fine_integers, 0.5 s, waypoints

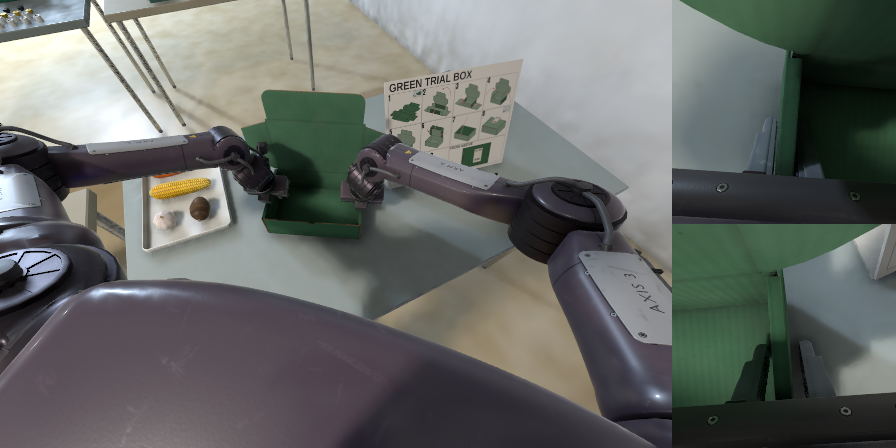R 554 95 824, 38 10 -92, 25 -97 0, 27. L 495 342 824, 37 9 -92, 24 -97 0, 13. Base. Camera 118 23 1441, 47 16 -87, 32 -95 0
55386,9519,82396,-30082,-3797,-6088,2709,49485,34184,82402,-30163,-3701,-6035,1269,0,0,0

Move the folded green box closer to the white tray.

55342,9448,82087,-30041,-3807,-6348,2818,49475,34196,82106,-30061,-3687,-6337,2823,-2,-4,2
